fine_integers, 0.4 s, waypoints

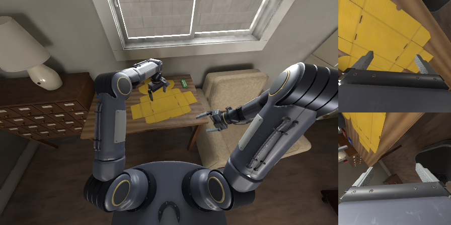R 386 -208 907, 15 69 -71, -40 -62 -68, 110. L 616 77 922, -1 0 -100, -71 71 0, 110. Base. Head 0 54. Camera 46 -1 1504, 58 0 -81, 0 -100 0
38552,-20803,90727,-22937,5540,258,11000,61624,7674,92152,11987,-28979,-25,11000,0,0,0,-8,9502

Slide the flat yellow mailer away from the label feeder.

38545,-20833,90714,-22936,5537,265,11000,62888,2613,86508,13928,-28159,-79,11000,19,2,-3,-5,9500
